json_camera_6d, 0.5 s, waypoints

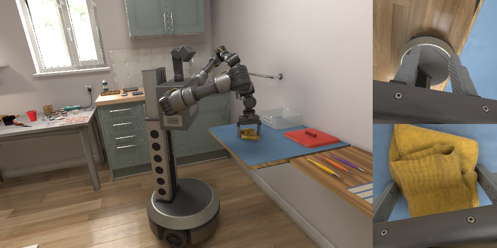R 381 65 1324, 8 94 33, -99 10 -4, 110. L 391 -194 1617, 8 94 32, 28 29 -92, 42. Base. Camera 531, -7 -94 -32
{"right": {"position": [0.381, 0.065, 1.324], "rotation": [0.074, 0.323, -0.943, -0.994, 0.101, -0.043], "gripper": 0.110}, "left": {"position": [0.391, -0.194, 1.617], "rotation": [0.958, -0.160, 0.238, 0.276, 0.290, -0.916], "gripper": 0.042}, "base": [0.000, 0.000, 0.000]}

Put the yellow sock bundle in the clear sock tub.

{"right": {"position": [0.380, 0.067, 1.324], "rotation": [0.073, 0.318, -0.945, -0.995, 0.093, -0.046], "gripper": 0.067}, "left": {"position": [0.392, -0.193, 1.617], "rotation": [0.958, -0.159, 0.239, 0.276, 0.291, -0.916], "gripper": 0.042}, "base": [0.000, 0.000, 0.000]}
